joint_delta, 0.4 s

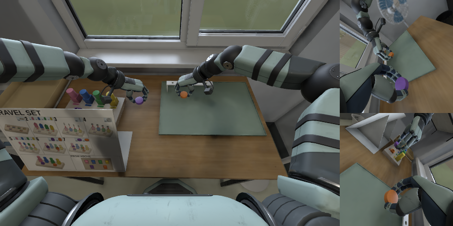R joints 109 31 65 88 37 -24 -95, 541 -64 912, 1 0 -100, 27 96 0, 28, tips 13 18 104, 20 59 106, 5 58 105, -8 36 47. L joints 144 25 15 110 -7 -25 -71, 479 131 947, 0 0 -100, -35 94 0, 28, tips 13 -18 104, 20 -59 105, 5 -59 105, -9 -36 47. Torso joints 679. Base. Head 0 57. Camera 124 2 1399, 54 0 -84, 0 -100 0

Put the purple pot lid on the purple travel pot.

R500500500499500498500485t501517496i499491498m501492497r500500500 L504511485496494479475485t501484496i499508498m500508498r500500500 B500500500
